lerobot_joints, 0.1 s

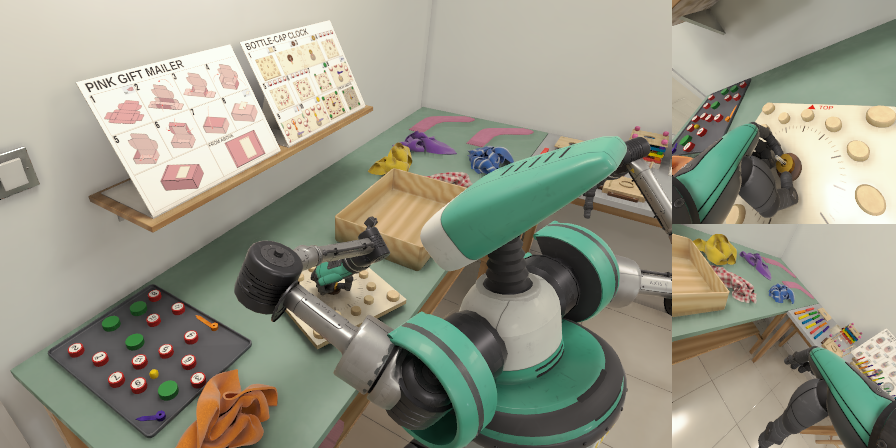R joints 125 138 -66 125 -100 95 -151, 223 -587 207, 1 2 -100, 65 -76 -1, 96, tips 15 -12 123, 21 106 124, 4 106 125, -13 107 122, -28 104 102. L joints 126 22 -113 112 67 -86 135, 528 27 40, 11 -14 -98, -77 -63 0, 11, tips 17 -28 106, 18 -65 107, 6 -44 72, -10 -40 64, -21 -39 58. Torso joints 130. Base. Camera -158 595 824, 64 -54 -55, -64 -77 1
{"right_j1.pos": 124.7, "right_j2.pos": 138.4, "right_j3.pos": -66.4, "right_j4.pos": 125.2, "right_j5.pos": -100.2, "right_j6.pos": 95.4, "right_j7.pos": -150.7, "right_grip.pos": 100, "right_thumb_x.pos": 15.0, "right_thumb_y.pos": -12.0, "right_thumb_z.pos": 123.1, "right_index_x.pos": 21.1, "right_index_y.pos": 105.7, "right_index_z.pos": 124.2, "right_middle_x.pos": 4.0, "right_middle_y.pos": 106.3, "right_middle_z.pos": 125.3, "right_ring_x.pos": -12.5, "right_ring_y.pos": 106.7, "right_ring_z.pos": 121.6, "right_little_x.pos": -28.1, "right_little_y.pos": 104.4, "right_little_z.pos": 102.2, "left_j1.pos": 126.2, "left_j2.pos": 22.0, "left_j3.pos": -112.6, "left_j4.pos": 112.5, "left_j5.pos": 66.7, "left_j6.pos": -86.0, "left_j7.pos": 135.3, "left_grip.pos": 12, "left_thumb_x.pos": 17.3, "left_thumb_y.pos": -27.7, "left_thumb_z.pos": 105.6, "left_index_x.pos": 17.8, "left_index_y.pos": -64.7, "left_index_z.pos": 106.8, "left_middle_x.pos": 6.4, "left_middle_y.pos": -43.7, "left_middle_z.pos": 71.8, "left_ring_x.pos": -9.6, "left_ring_y.pos": -39.9, "left_ring_z.pos": 63.9, "left_little_x.pos": -21.4, "left_little_y.pos": -39.4, "left_little_z.pos": 57.8, "t1.pos": 130.2, "forward.pos": 0.0, "left.pos": 0.0, "turn_left.pos": 0.0}

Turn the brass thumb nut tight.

{"right_j1.pos": 124.7, "right_j2.pos": 138.4, "right_j3.pos": -65.9, "right_j4.pos": 124.9, "right_j5.pos": -100.0, "right_j6.pos": 95.6, "right_j7.pos": -150.9, "right_grip.pos": 100, "right_thumb_x.pos": 14.9, "right_thumb_y.pos": -12.0, "right_thumb_z.pos": 123.1, "right_index_x.pos": 21.1, "right_index_y.pos": 105.6, "right_index_z.pos": 124.2, "right_middle_x.pos": 3.9, "right_middle_y.pos": 106.3, "right_middle_z.pos": 125.3, "right_ring_x.pos": -12.6, "right_ring_y.pos": 106.7, "right_ring_z.pos": 121.6, "right_little_x.pos": -28.2, "right_little_y.pos": 104.3, "right_little_z.pos": 102.2, "left_j1.pos": 128.3, "left_j2.pos": 32.9, "left_j3.pos": -114.9, "left_j4.pos": 119.2, "left_j5.pos": 60.1, "left_j6.pos": -67.1, "left_j7.pos": 111.0, "left_grip.pos": 0, "left_thumb_x.pos": 17.2, "left_thumb_y.pos": -32.2, "left_thumb_z.pos": 104.1, "left_index_x.pos": 18.6, "left_index_y.pos": -59.1, "left_index_z.pos": 104.7, "left_middle_x.pos": 6.4, "left_middle_y.pos": -43.7, "left_middle_z.pos": 68.9, "left_ring_x.pos": -9.6, "left_ring_y.pos": -39.9, "left_ring_z.pos": 61.0, "left_little_x.pos": -20.3, "left_little_y.pos": -40.3, "left_little_z.pos": 55.4, "t1.pos": 128.3, "forward.pos": 0.0, "left.pos": -0.1, "turn_left.pos": 0.0}
